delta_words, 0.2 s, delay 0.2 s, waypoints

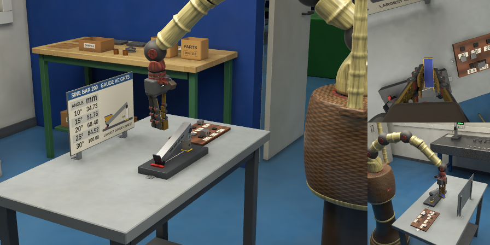R -91 655 2108, 5 99 9, 69 -10 72, 25. Camera 777, 0 30 95, 100 0 0

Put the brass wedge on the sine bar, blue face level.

R up 10 near 50 tipaway 4 cw 18 close 9
